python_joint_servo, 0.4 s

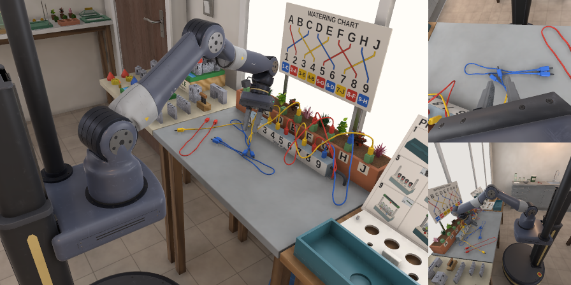R joints -12 67 45 -11 101 -15, 565 60 904, -48 -30 -82, -47 88 -4, 26. Torso joints 518. Base. Camera -159 -787 1532, 48 70 -53, 83 -55 1
arm.servo_j([-0.203, 1.172, 0.781, -0.199, 1.760, -0.258])
arm.gripper.move(0.026)
torso.move(0.518)
base.move(0.000, 0.000, 0.000)

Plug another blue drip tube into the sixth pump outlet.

arm.servo_j([-0.221, 1.239, 0.701, -0.241, 1.855, -0.349])
